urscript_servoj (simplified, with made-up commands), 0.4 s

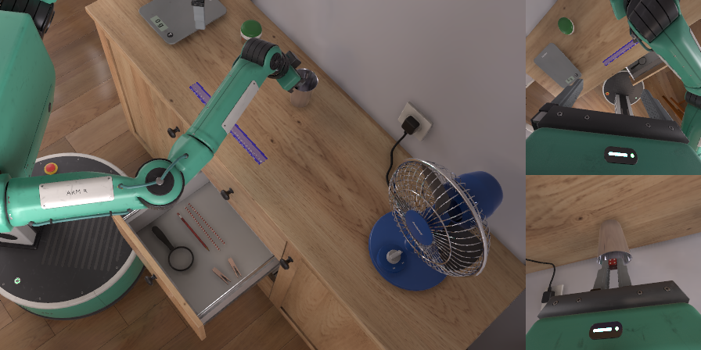R joints 84 -13 -74 52 -123 67 -152, 739 251 579, 48 35 -81, -60 80 -1, 15. L joints 146 41 -118 97 131 -98 49, 506 232 838, 0 0 -100, 0 -100 0, 110. Torso joints 507. Camera 654 -589 1714, 2 44 -90, 99 9 6
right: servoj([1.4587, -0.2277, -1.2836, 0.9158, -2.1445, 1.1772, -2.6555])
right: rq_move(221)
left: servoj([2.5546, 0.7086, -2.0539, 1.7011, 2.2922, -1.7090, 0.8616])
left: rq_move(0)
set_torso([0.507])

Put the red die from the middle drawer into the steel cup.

right: servoj([1.4312, -0.3115, -1.3017, 0.7274, -2.1388, 1.0795, -2.7375])
right: rq_move(255)
